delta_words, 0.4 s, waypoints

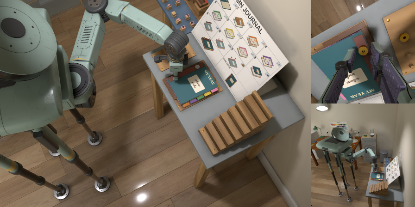R 39 1344 671, 0 100 0, -1 0 100, 28. Base. Camera 2198, -3 93 37, 100 3 0

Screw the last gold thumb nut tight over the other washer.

R left 5 down 2 away 22 ccw 49 B500500500
